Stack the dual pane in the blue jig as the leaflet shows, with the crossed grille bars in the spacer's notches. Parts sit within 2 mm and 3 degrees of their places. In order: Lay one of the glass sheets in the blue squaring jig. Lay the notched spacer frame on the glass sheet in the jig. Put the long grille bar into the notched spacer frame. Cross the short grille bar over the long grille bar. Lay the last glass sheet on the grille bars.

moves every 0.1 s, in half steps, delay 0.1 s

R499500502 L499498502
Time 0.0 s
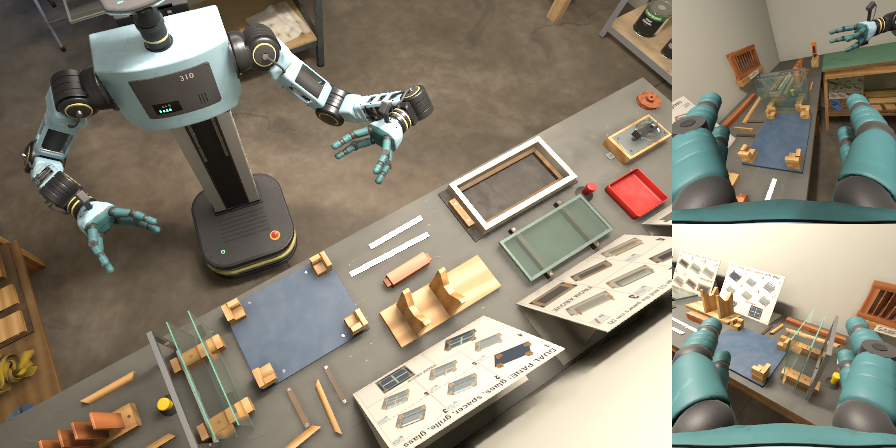C564 R385721344581507441443483420111t519434631i519566631m481566631r481434631e295756424 L513716393432507427430523568112t519566631i519434631m481434631r481566631e499755469

R499496502 L499494502
R499486502e500486500 L497486501e500486500
R496472503e500472500 L497472501e500472500
R496456503e500458500 L496456503e500458500
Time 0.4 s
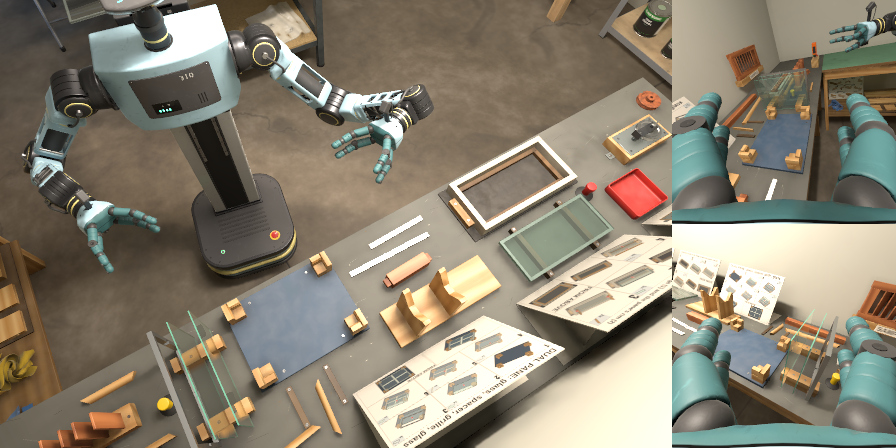C564 R386719344581507441443483420111t519434631i519566631m481566631r481434631e295754423 L513713393432507427430523568112t519566631i519434631m481434631r481566631e499753469

R496444503e500452496 L498444504e503450499
R499440502e502448492 L498440504e504446497
R499442502e501448494 L499442502e504446497
R499446502e500450496 L497446501e501448498
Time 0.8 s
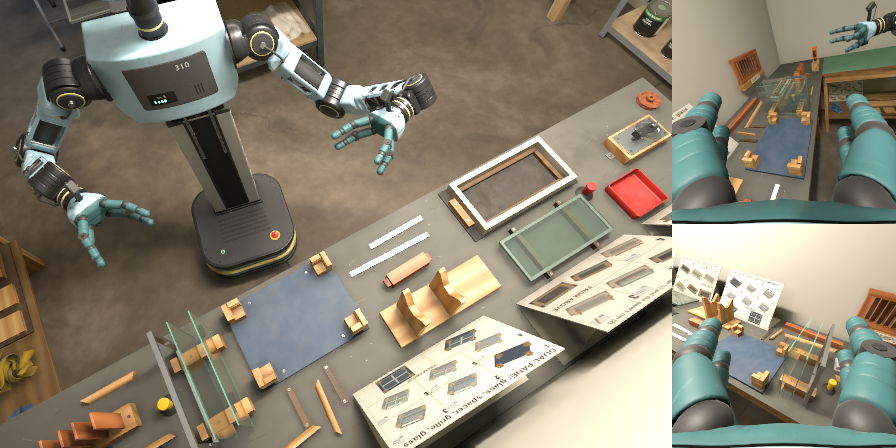C564 R385710344581507441443483420111t519434631i519566631m481566631r481434631e295748423 L513705393432507427430523568112t519566631i519434631m481434631r481566631e499746469

R497448501e501450498 L497448501e501450498
R497448501e501450498 L496448503e500450500
R496450503e500450500 L498448504e500450500
R498450504e500450500 L499450502e500450500
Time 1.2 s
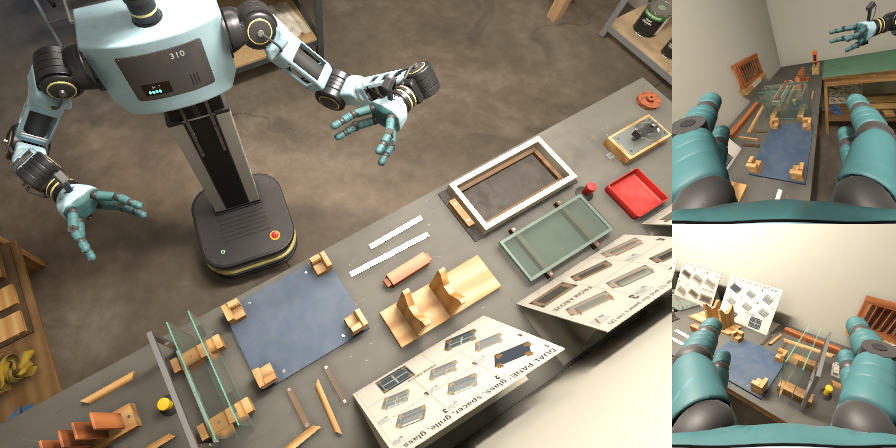C564 R385701344581507441443483420111t519434631i519566631m481566631r481434631e295738422 L513695393432507427430523568112t519566631i519434631m481434631r481566631e499737468

R498452504e500450500 L499452502e500450500
R499452502e500450500 L499452502e500450500
R499450502e501450498 L497450501e500450500
R497450501e500450500 L496450503e498450499
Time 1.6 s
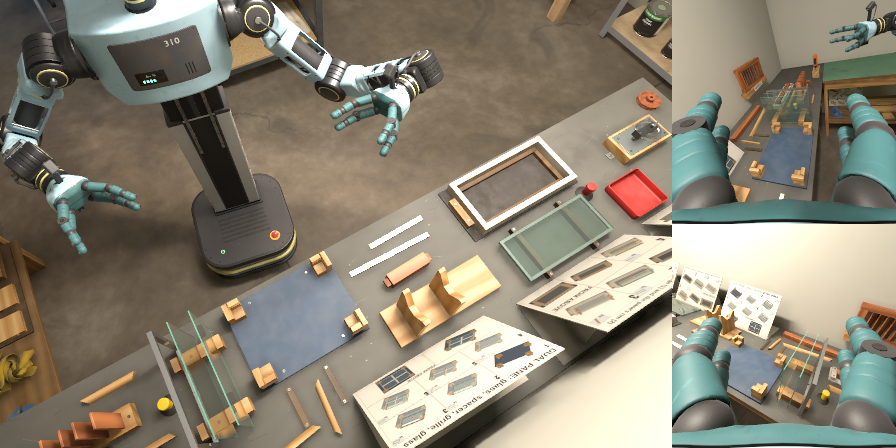C564 R386692344581507441443483420111t519434631i519566631m481566631r481434631e295729422 L513686393432507427430523568112t519566631i519434631m481434631r481566631e499728469

R497452501e501450503 L496452503e498452499
R497460501e501452507 L498460504e496454500
R498472504e499464506 L499470502e497466501
hold
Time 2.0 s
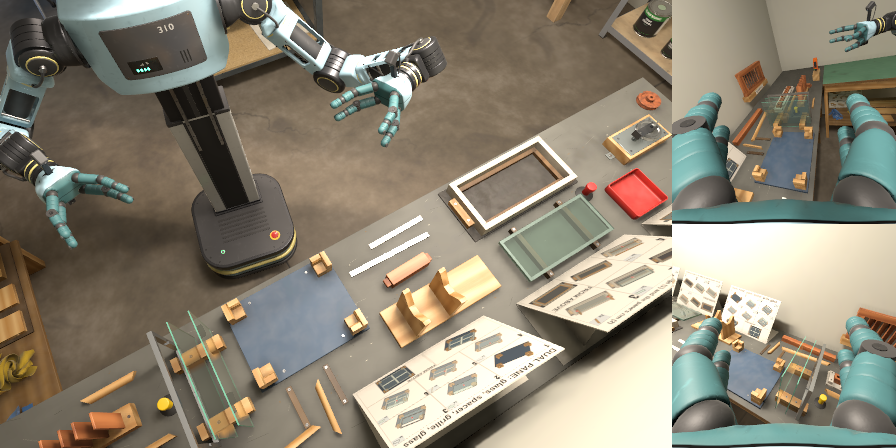C564 R385684344581507441443483420111t519434631i519566631m481566631r481434631e295720423 L513678393432507427430523568112t519566631i519434631m481434631r481566631e499719469

hold
hold
hold
hold
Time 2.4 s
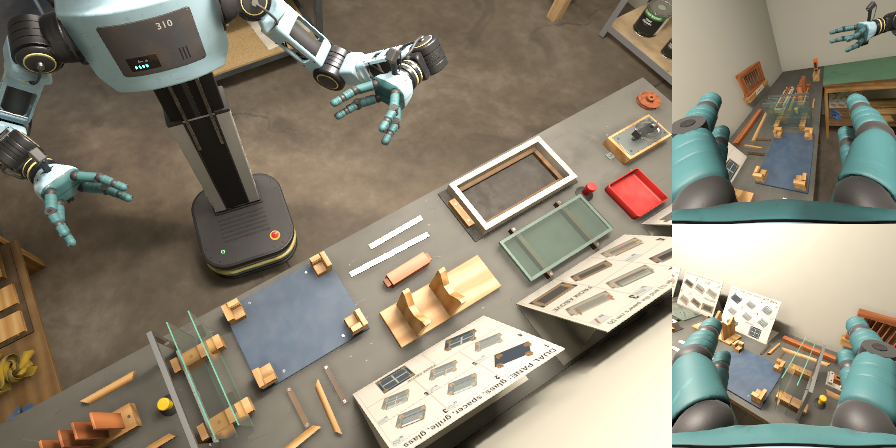C564 R386683344581507441443483420111t519434631i519566631m481566631r481434631e295718424 L513677393432507427430523568112t519566631i519434631m481434631r481566631e499717469

hold
B501501501
B507505504
B517513509
B527521515
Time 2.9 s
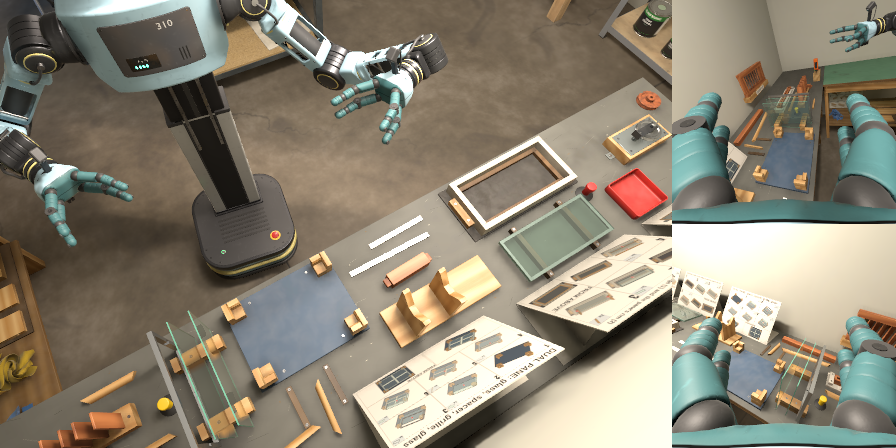C564 R386683344581507442443483420111t519434631i519566631m481566631r481434631e296718422 L514677394432507427430523567112t519566631i519434631m481434631r481566631e500717469

B536528520
L516508494 B543533523
B547536525
B549538527
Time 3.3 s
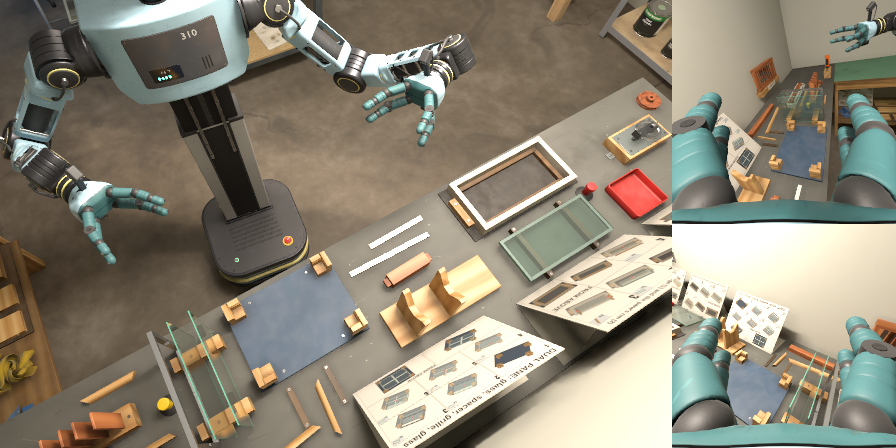C564 R414683332585507447449483416111t519434631i519566631m481566631r481434631e322718402 L538677389437507423425523563112t519566631i519434631m481434631r481566631e522717463

B548538527
B545536525
B540531522
B533525519
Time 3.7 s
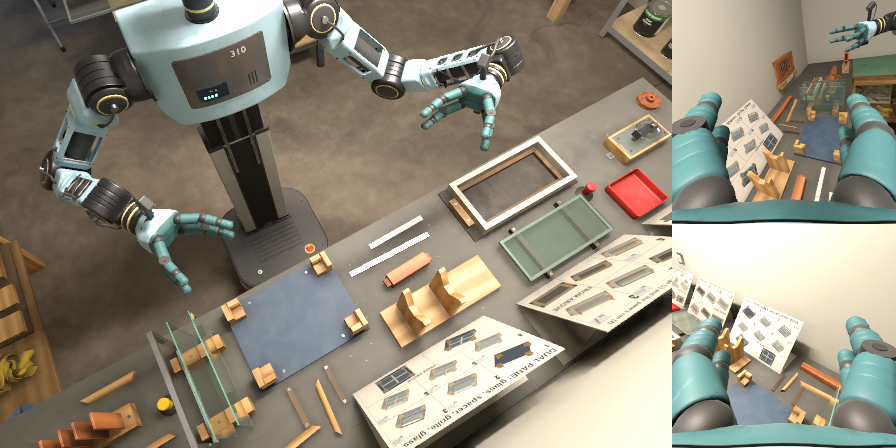C564 R448683320588507454455483412111t519434631i519566631m481566631r481434631e349718384 L567678388443507418421523557112t519566631i519434631m481434631r481566631e543717460

B525519514
B515511508
hold
hold
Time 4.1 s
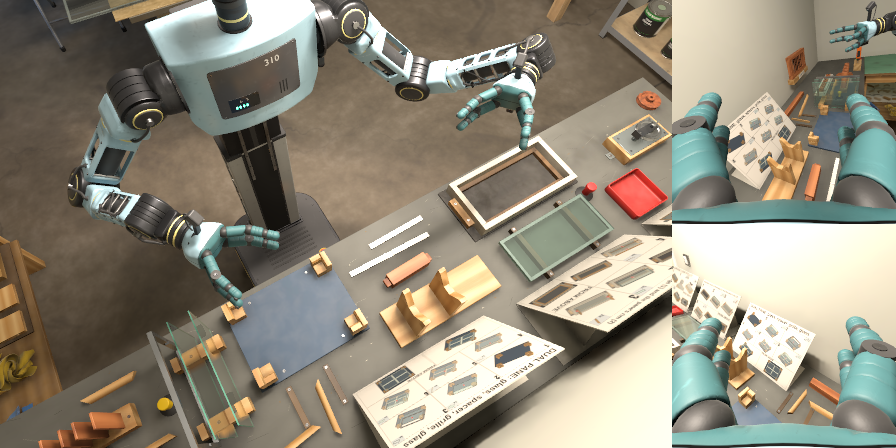C564 R464683316590507457459483411111t519434631i519566631m481566631r481434631e358718378 L580678387446507416419522554112t519566631i519434631m481434631r481566631e551717460

hold
hold
hold
hold
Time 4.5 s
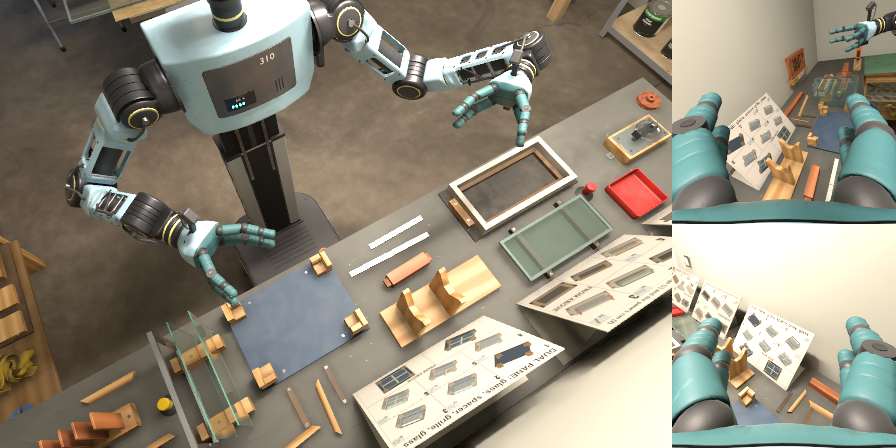C564 R461683317590507457458483411111t519434631i519566631m481566631r481434631e358718377 L578677388446507416419523554112t519566631i519434631m481434631r481566631e551717460

hold
hold
hold
hold
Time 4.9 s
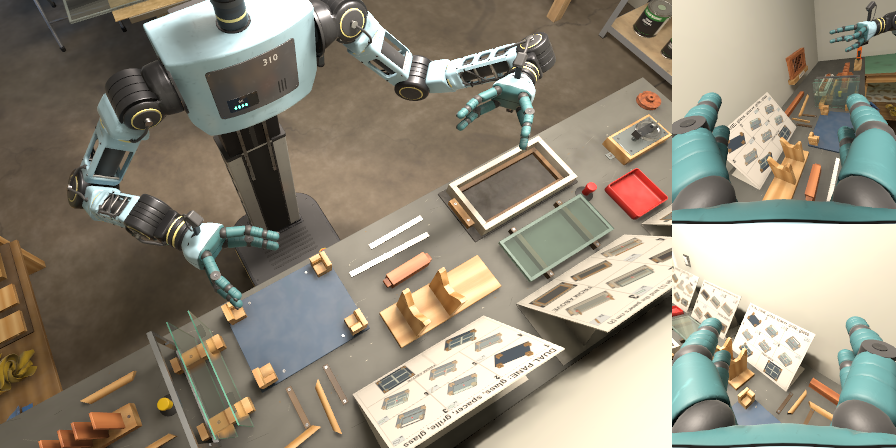C564 R463683316590507457459483411111t519434631i519566631m481566631r481434631e359718377 L579678388446507416419523554112t519566631i519434631m481434631r481566631e551717460

hold
hold
R492512494503502504500t500509500i500491500m500491500r500509500
R484522488503504508500t500512500i500488500m500488500r500512500
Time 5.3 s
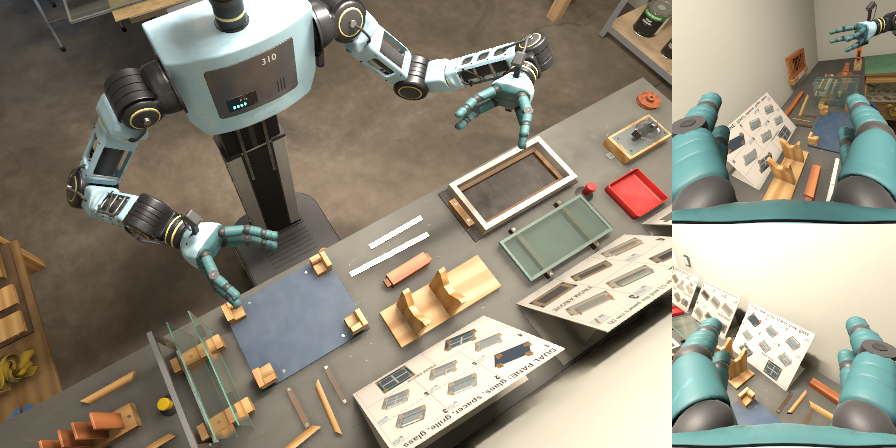C564 R463683316590507457459483411111t519434631i519566631m481566631r481434631e359718377 L579677388446507416419523554112t519566631i519434631m481434631r481566631e551717459

R478528485507508514500t500511500i500489500m500489500r500511500
R479528484509512518500t500511499i500490499m500490499r500510499
R481530484510516520500t500511500i500489500m500489500r500511500
R482530483510518522500t500511500i500489500m500489500r500511500
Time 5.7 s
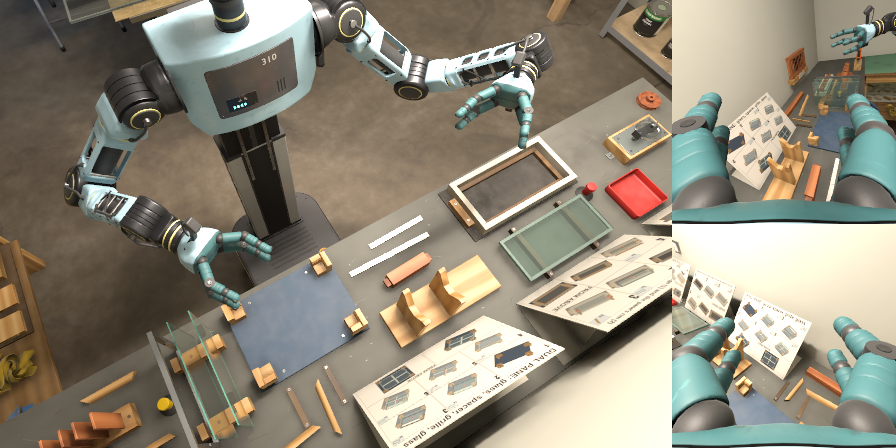C564 R460688314587515454456483412088t519448631i519553631m481553631r481447631e357717378 L579677388446507416419523554112t519566631i519434631m481434631r481566631e551717459

R482528483510518522500t500512500i500488500m500488500r500512500
R480528482510520522500t500512500i500489500m500489500r500511500
R479530484510520520500t500512500i500489500m500489500r500511500
R479532484510520520500t500512500i500488500m500488500r500512500
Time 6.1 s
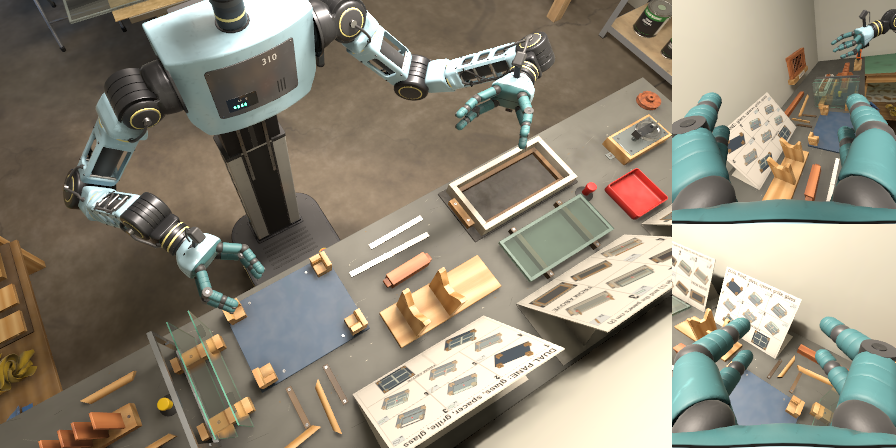C564 R457694310579530446449482416060t519463631i519540631m481540631r481460631e358717376 L579677388446507416419523554112t519566631i519434631m481434631r481566631e551717459

R477534483510520520500t500512500i500488500m500488500r500512500
R478534481509522519500t500512500i500488500m500488500r500512500
R478534481509522518500i500487500m500487500r500513500
R478536481508522517500t500506500i500489500m500489500r500511500
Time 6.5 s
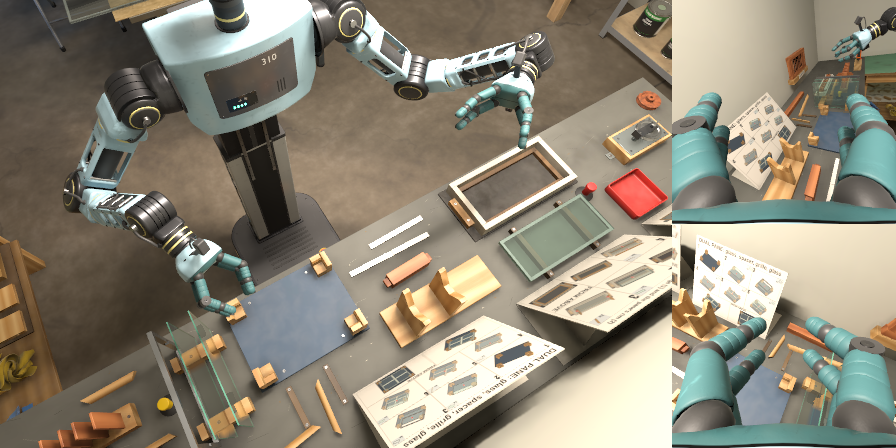C564 R453700306567542439441481422032t519478631i519526632m481526632r481474632e359716373 L579677388446507416419523554112t519566631i519434631m481434631r481566631e551717459

R477538478508524517500t500504500i500494500m500494500r500506500
R475542477508524515500t500504499i500495498m500495498r500505498
R473544477507526512500t500501500i500498500m500498500r500502500
R472546476507526512500i500499500m500499500r500501500
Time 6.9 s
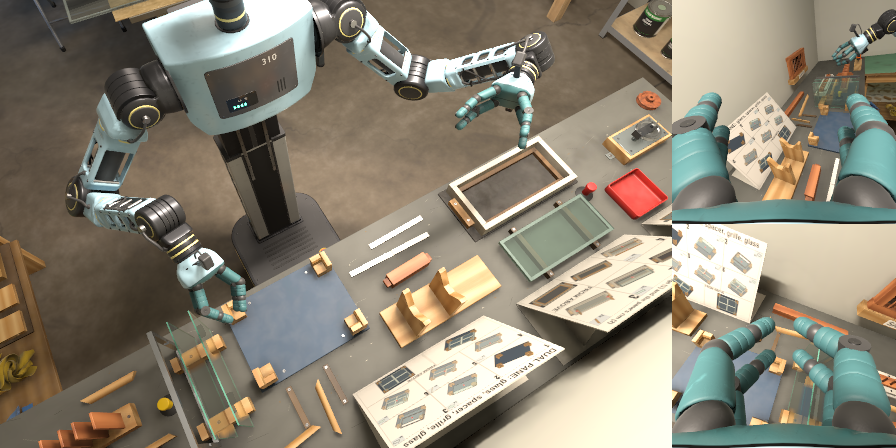C564 R448707302553552433432478430015t519485631i519516631m481516631r481484631e361717371 L579677388446507416419523554112t519566631i519434631m481434631r481566631e551717459

R469550472507528510500
R468552470507528508500e511510501
R467558467507528503500e511510505
R465560466508528502500
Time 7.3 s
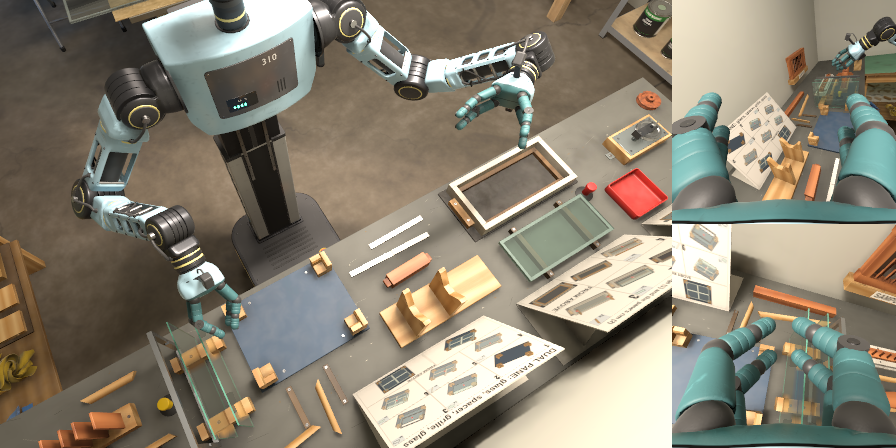C564 R443717297538558428422477441014t519485631i519515631m481515631r481485631e363719372 L579677388446507416419523554112t519566631i519434631m481434631r481566631e551717459

R463562465507528499500
R463562465506528496500
R464560468505526494500
R467554471505524494500
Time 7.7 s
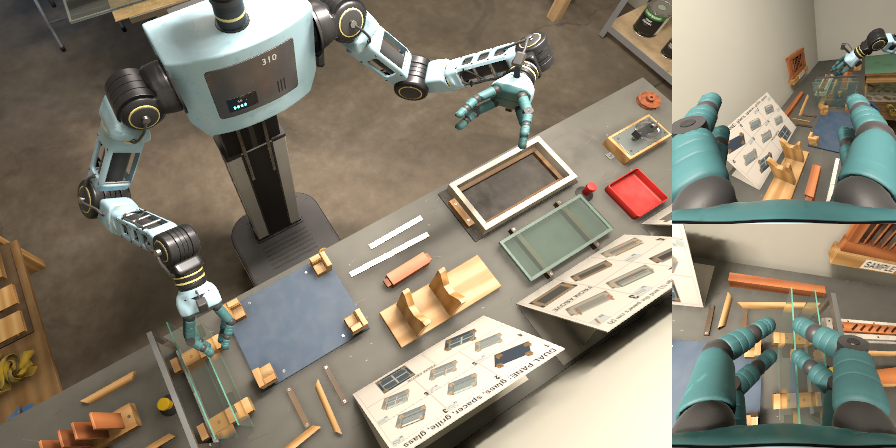C564 R436728290525561425413480455014t519485631i519515631m481515631r481485631e365721374 L579677388446507416419523554112t519566631i519434631m481434631r481566631e551717460

R472544476504518495500
R478534481
R485520489
hold
